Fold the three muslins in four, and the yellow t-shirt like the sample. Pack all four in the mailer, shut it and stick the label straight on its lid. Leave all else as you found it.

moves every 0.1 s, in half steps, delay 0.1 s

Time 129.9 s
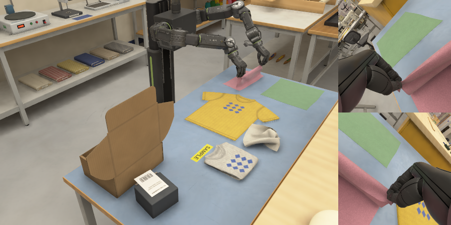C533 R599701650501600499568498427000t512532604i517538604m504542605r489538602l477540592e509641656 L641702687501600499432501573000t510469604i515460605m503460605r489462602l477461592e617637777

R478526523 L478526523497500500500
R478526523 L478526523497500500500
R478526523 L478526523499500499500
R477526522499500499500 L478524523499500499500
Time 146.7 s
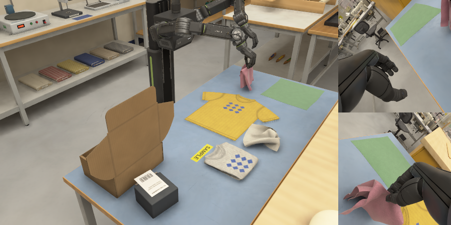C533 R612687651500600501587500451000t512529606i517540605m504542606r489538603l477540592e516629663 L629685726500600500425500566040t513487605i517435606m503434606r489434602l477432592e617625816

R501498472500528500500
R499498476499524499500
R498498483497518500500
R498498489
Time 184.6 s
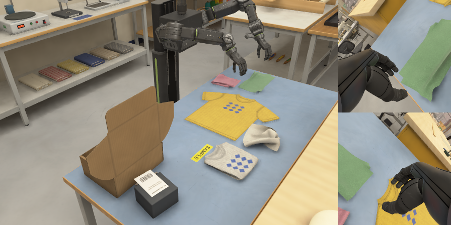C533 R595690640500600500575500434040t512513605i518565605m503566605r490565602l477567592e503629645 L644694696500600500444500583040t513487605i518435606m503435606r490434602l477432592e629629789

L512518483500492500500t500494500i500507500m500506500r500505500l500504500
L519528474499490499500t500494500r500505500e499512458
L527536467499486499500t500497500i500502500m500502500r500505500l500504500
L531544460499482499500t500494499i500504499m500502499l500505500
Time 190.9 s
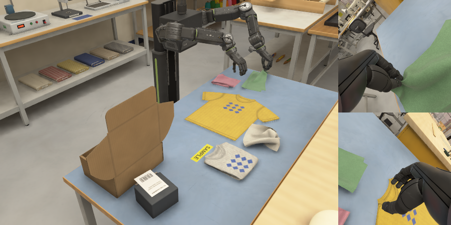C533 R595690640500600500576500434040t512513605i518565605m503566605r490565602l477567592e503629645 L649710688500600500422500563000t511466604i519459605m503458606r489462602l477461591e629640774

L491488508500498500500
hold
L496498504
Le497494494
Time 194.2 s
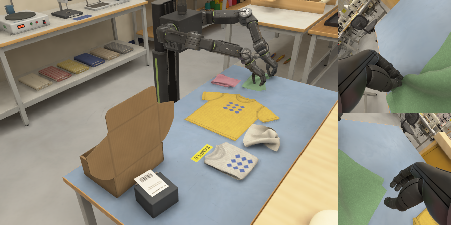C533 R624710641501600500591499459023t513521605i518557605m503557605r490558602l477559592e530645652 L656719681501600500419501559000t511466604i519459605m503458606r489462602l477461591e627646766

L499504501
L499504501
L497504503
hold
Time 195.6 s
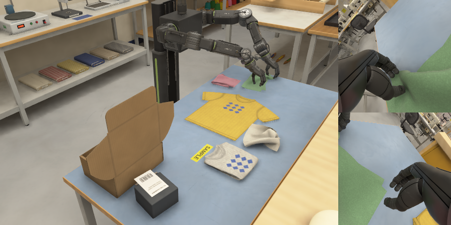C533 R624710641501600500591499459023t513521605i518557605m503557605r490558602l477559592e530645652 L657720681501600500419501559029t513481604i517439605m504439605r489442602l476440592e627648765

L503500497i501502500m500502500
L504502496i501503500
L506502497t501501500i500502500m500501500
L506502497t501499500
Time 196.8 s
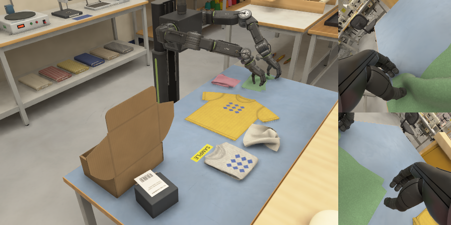C533 R624710642501600500591499459023t513521605i518557605m503557605r490558602l477559592e530645652 L659720679500600500419500559032t513484605i517440605m504439605r490439602l477437592e626649763

L499484501499504499500
L497474503499506499500t499500500
L496464504500506500500t499502500
L496460504500506500500t499503500
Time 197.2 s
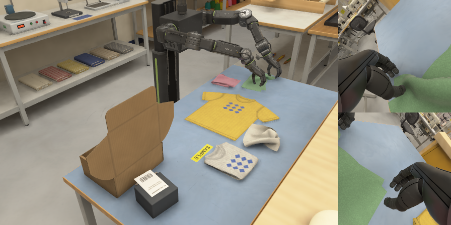C533 R625710641501600500591499459023t513521605i518557605m503557605r490558602l477559592e530645652 L659719679501600500420500560027t513479604i517440605m504439605r490439602l477437592e627648764

L497458503500508500500
L497460503500508500500
L497466503
L496472501500504500500
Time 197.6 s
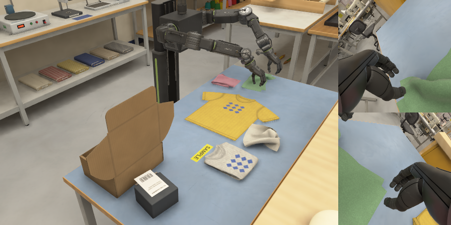C533 R624710641501600500591499459023t513521605i518557605m503557605r490558602l477559592e530645652 L659712680501600500423500563030t513482604i517440605m504439605r490439602l477437592e627645767

L496480501499504501500
hold
hold
hold
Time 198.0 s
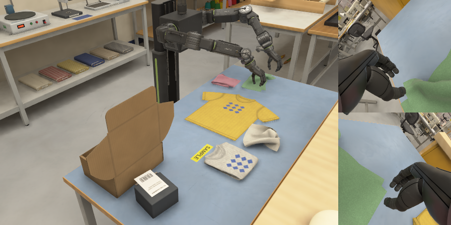C533 R624710641501600500591499459023t513521605i518557605m503557605r490558602l477559592e530645652 L658707680500600500425500566030t512482604i517440605m504439605r490439602l477437592e628643768

R499502501t500501500r500498500l500498500 L499504501t500498500i500502500m500503500r500503500l500503500
R499508501499500499500t500506499i500498500m500499500 L499512501500502500500t500496500i500504500m500505500r500505500l500505500
R500514500t500502500i500499500m500498500r500499500 L499520501500504500500t500496500i500504500
R500518500497500500500t500505499i500498500 L499526501501506499500t500499500i500501500m500501500e497510491
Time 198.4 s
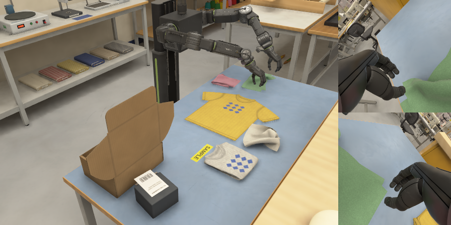C533 R624711641501600500591499459019t513524604i518556605m503557605r490556602l476558592e530646652 L658708680500600500425500566024t513479604i517442605m504443605r490443602l476441592e628644768

R501520499t500498500i500500501 L499530501501506499500t501494499i500503499m500501499
R503522500i500501500 L499532501499508499500t500501500i501500500m499500500
R503524500499500501500i500501500 L497532503499508499500t500496499i500503500m500502500
R501522501 L497530503t501491498i500505499m500503499
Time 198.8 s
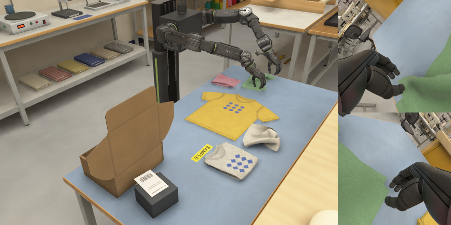C533 R625715641501600499591499459019t513524604i518556605m503555605r490556602l476558592e531648652 L658714679501600500428501569020t513477604i518444605m503444605r490444602l476442592e628646767

R500516500497500500500 L499524501500504500500t500500501i500500501m500501500
R500512500 L499518501500504500500m500499500
Li500497501
R499504501
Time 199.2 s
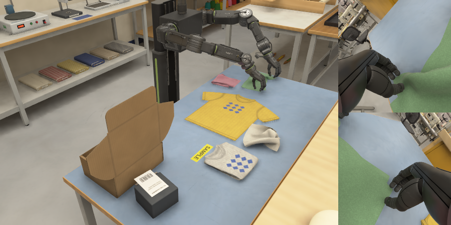C533 R626718641500600497591499459020t513523604i518556605m503555605r490556602l476558592e532650653 L658719680501600500430501572018t513475604i518445606m503445605r490444602l477442592e628649767

hold
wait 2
L499500501
R499502501 L499504501
R499506501 L497506500
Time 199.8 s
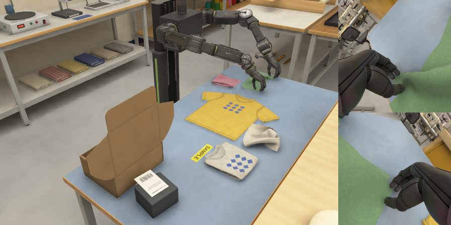C533 R626719641500600497591499459020t513523604i518556605m503555605r490556602l476558592e533650653 L659719680501600500430501572019t513476605i518444606m503445605r490444602l477442592e628649767

R499508501 L496508501
R496510501 L497510503
R496510501 L497512503
Ri500499500 L499512501t500501500
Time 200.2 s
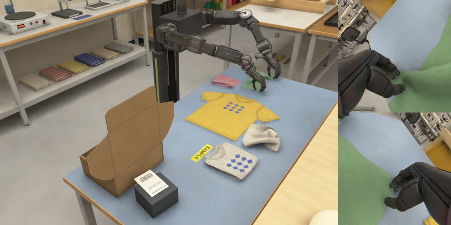C533 R626720641501600497591498459020t513523604i518556605m503555605r490556602l476558592e533651653 L658720680501600500430501572019t513476605i518444606m503445605r490444602l477442592e628650767

Lt500502500
R500512500t500499501
Lt500503500i500501499
Rt500499501
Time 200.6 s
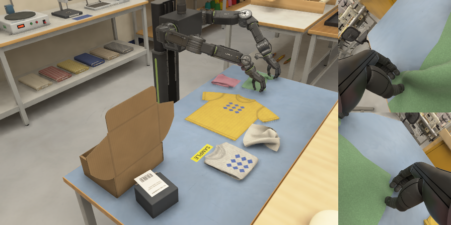C533 R626720641501600497591498459019t513524604i517556605m503555605r490556602l476558592e533652653 L658720680501600499430501572019t513476604i518444606m503445605r490444602l477442592e628650766

Lt500503501
Lt500502501r500501500l500502500
Lt501496500i500502500m500501500r500505500l500505500
Rt500498500 Lt501490497i500505499m500502499
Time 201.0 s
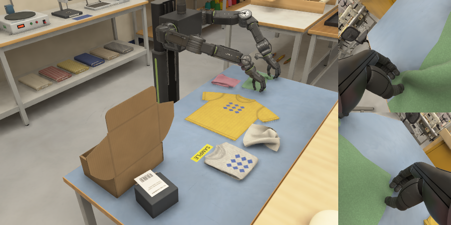C533 R626720641501600497591498459019t512524605i517555605m503555605r490556602l476558592e533652653 L658720680501600500430501572018t512475604i518445605m503445605r490445602l476443592e628650766

Lt502488496i500506498m500503499
Lt501491498i500505499r500502500l501502500
R497510500 Lt500499500i500501500
Lt500502501i500499501m500500501r500501500l500502500
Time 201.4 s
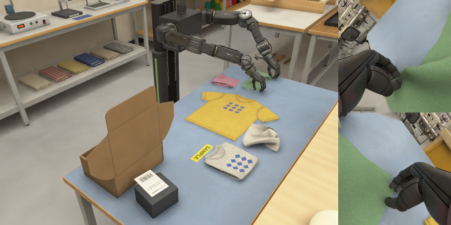C533 R626720641501600497591498459019t512523604i517555605m503555605r490556602l476558592e533652653 L658721680501600499430501572003t514465601i518451603m503448603r490450602l477447592e628651766

Rt501498501i501500500 Lt500504502r500501500l500502500
Lt500505502i500498501r500501500
Lt499505502i500497501m500499501r500501500
Rt500498501i500501500 Lt499505502r500501500l500501500
Rt500504500i499495500m500495500r500495500l500494500 Lt500502501i500500501m500500501r500501500
R497510503 Lt500496499i500503500m500502500
R496510501t500505500i500495500m500495500r500495500l501493499 L497510503t501493498i500505499m500503500r500501500
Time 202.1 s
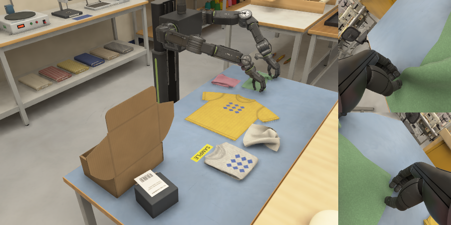C533 R626720641501600497591498459018t513524604i518554605m503554605r490555602l476556592e533652653 L658720680501600499430501572005t513467602i518450604m503448604r490451602l477450592e628651766

R496510501t500505500i500494500m500495500r500495500l501493499 Lr500502500l500501500
R496510501499500501500t500505500m500495500r500495500 Lt501494498i500504499m500502500l500502500
R496510501t500505500i500494500m500495500r500495500l500496500 L497510503m500502500
R493510501t500506500i500493499m500495500r500495500l500496500 Lr500501500
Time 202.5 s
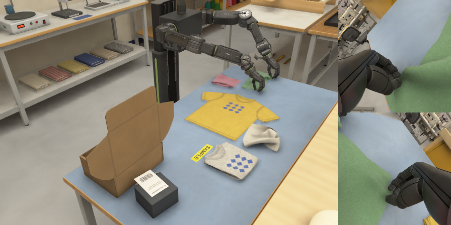C533 R625720641500600497591498459007t512528605i518548606m503547605r490548602l477547591e533651653 L658720680501600499430501572001t513464602i518452604m503451604r490453602l477451592e628650766

R493510501t500506500i500497499m500495500r500495500l500496500 L496510504t501494498i499505499m500502500
R493510501t501507500m500495500r500495500l500495500 Lr500501500l500501500
R494508503t501507500m500495500r500495500 Lt501493498
R496508501t501508499 Li500506498m500503499r500501500l500501500
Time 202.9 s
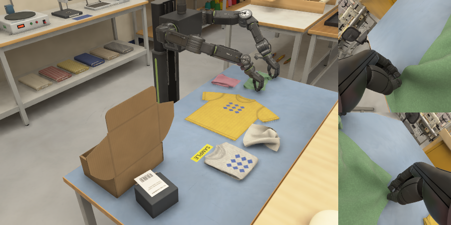C533 R625720641501600497591498459000t511533605i518547606m503541606r490542602l477542592e532651653 L658720680501600499430502572000t513465602i517452604m503451604r490454602l477453592e628650767

Rt502508497i499494498m500497498 Lt501492497
R497510500t502515495i499488497m501494497 Lr500501500l500501500
Rt503520493i499486496m501493497
L499510501
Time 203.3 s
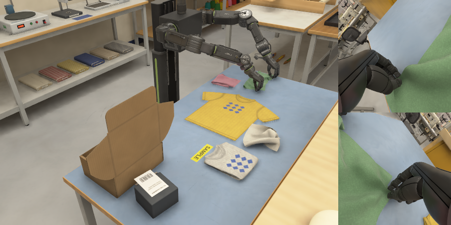C533 R624720641500600497591498459000t511535605i518547606m503540606r490539602l477540591e532651653 L658720680501600499430502572000t513464602i517452604m503451604r490455602l477454592e628650767

Ri498487495
Rt504520493
hold
hold
hold
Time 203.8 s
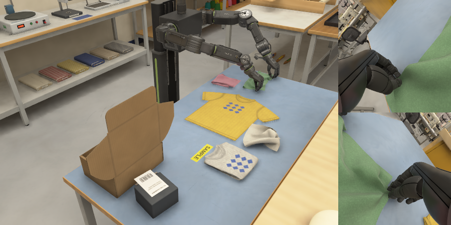C533 R624720641500600497591498459000t510537605i518546607m503539606r490539602l477540591e532651653 L658720680501600499430501572000t514464602i517452604m503452604r490456602l477454592e628650767

R499510499501500501500
hold
hold
hold
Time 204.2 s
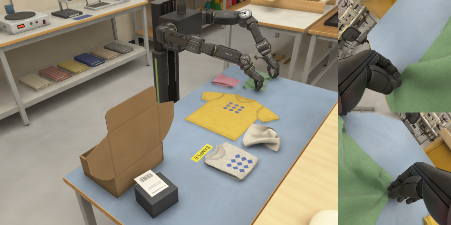C533 R624720641500600497591499459000t510537605i518546607m503539606r490539602l477540591e532651653 L658720680501600499430501572000t514464602i517452604m503452604r490456602l477454592e628650767

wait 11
R497508500t504521492i499485494m501494496 L497508503t501491496i500507498
Rt505522491 Lt501490496m500504499
L499506501i500508498
R499506501 Lt501489496
L499504501i499508497r500501500l500501500
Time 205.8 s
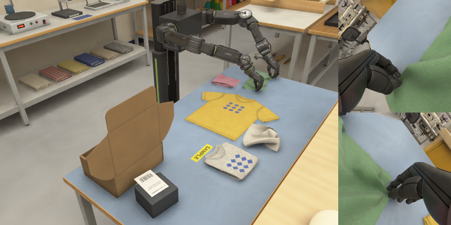C533 R624720641500600497591499459000t511537605i519546607m502539606r490539602l477540591e532651652 L658720680501600499430501572000t514465602i518452605m503452605r490456602l477454592e628650767

Lt501488495i499508497m501504498
Lr500501500
hold
hold
hold
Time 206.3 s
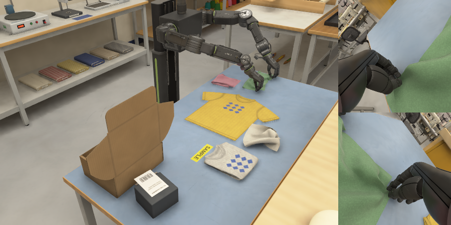C533 R624720641500600497591499459000t511538605i519546607m502539606r490539602l477540591e532651653 L658720680501600499430501572000t513465603i518452605m504452605r490457602l476455592e628650767

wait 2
R496498504 L497498503
R493492504 L496490504
R493480504 L494478505m500504499
R491470505 L493468507
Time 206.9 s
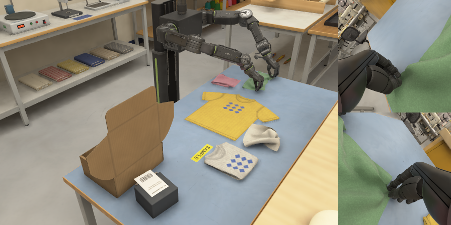C533 R624719641500600497591499459000t511538605i519546607m502539606r490539602l477540591e531650652 L658720680501600500430501572000t514464603i518452605m504453604r490457602l476455592e628650767

R488462508 L490460510
R487458507 L488458508t501488495i499509497r500501500
R487460507 L490460507l500501500
R490464507 L493462507
